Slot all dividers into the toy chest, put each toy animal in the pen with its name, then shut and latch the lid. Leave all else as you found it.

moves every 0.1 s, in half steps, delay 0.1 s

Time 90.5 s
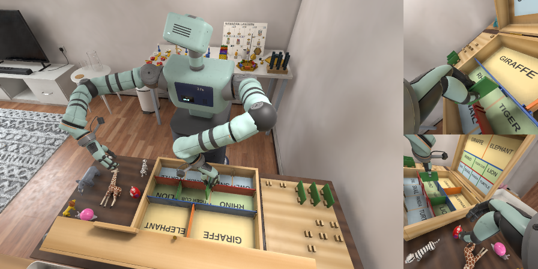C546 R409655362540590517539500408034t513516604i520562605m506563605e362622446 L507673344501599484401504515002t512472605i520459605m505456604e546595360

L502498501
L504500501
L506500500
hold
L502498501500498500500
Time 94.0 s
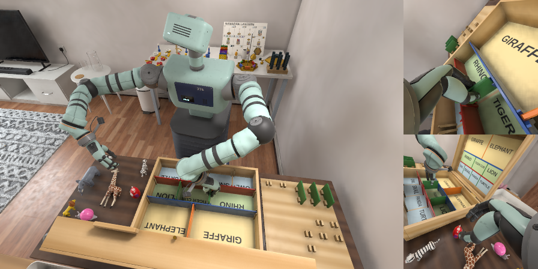C546 R409655362540590517539500408034t513516604i520562605m506563605e362622446 L508689342497600503400497499002t513472605i520459605m505456604e547608357

L501520502
L501510502
L502500501
hold
hold
Lt502493499i498504499m500502499
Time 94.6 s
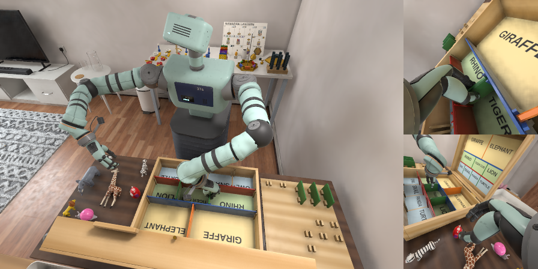C546 R409655362540590517539500408034t513516604i520562605m506563605e362622446 L508693342497600502400497499002t513472605i520459605m505456604e546611357

Lt501500500i500499500m500500501
Lt500501500m500499500
Lt500501500i500498501m500498500
Lt500501499i500496501m500497499
Lt500502500i501495501m500497500
Lt500505499i501488500m500494500
Lt500503500i501485500m500494501
Lt501500500i500488500
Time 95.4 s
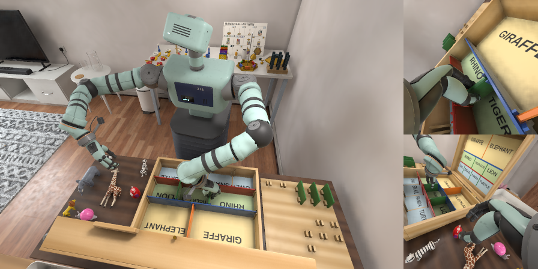C546 R409655362540590517539500408034t513516604i520562605m506563605e362622446 L508693342497600502400497499010t512476605i520455606m505452604e546611357

Lt500497500i500496499
L502486501
L502466501t500498500i500502500
L502448501t500505500i500495500m500493500
L503436503
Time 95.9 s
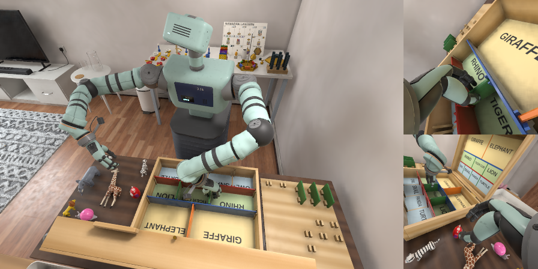C546 R409655362540590517539500408034t513516604i520562605m506563605e362622446 L508690342497600502400497499016t512475605i520446605m505448605e547609357

L522436504e524462506
L555446505499502498500e552468508
L582466504499504498500e570468513
L599484505501504498500e578478517
L606494507501504498500
